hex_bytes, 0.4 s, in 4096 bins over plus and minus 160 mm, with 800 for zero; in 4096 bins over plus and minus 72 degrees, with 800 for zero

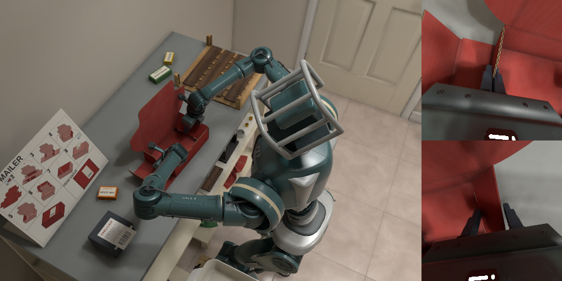R -94 1320 1101, -19 97 17, 54 -4 84, 50. L -225 1342 916, -48 82 31, 55 1 84, 2. Base. Camera 1365, 0 79 61, 100 0 0

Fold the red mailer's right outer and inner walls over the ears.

8208A684A7D69B47E1E76800800800800800800FFC800800800
